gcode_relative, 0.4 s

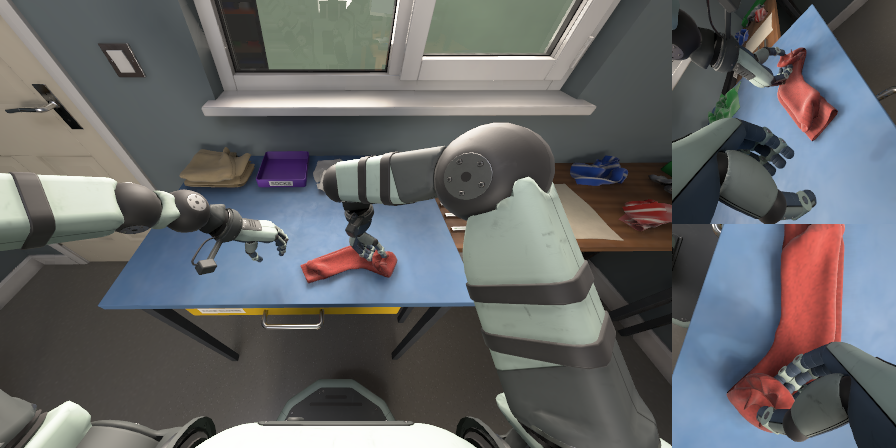R 441 -104 855, -39 -72 -57, 28 50 -82, 20, tips 12 23 104, 18 56 105, 3 56 105, -11 56 102. L 422 155 888, 1 -1 -100, -43 90 -1, 36, tips 13 -15 104, 18 -64 105, 3 -63 105, -11 -64 102. Base. Head 0 49. Camera 132 2 1328, 66 0 -75, 0 -100 0

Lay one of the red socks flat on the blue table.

T1 G91 G1 X9.7 Y17.5 Z10.9 A2.7 B-0.9 C0.0 S20.2
T2 G91 G1 X0.0 Y0.0 Z0.0 A0.0 B0.0 C0.0 S35.4
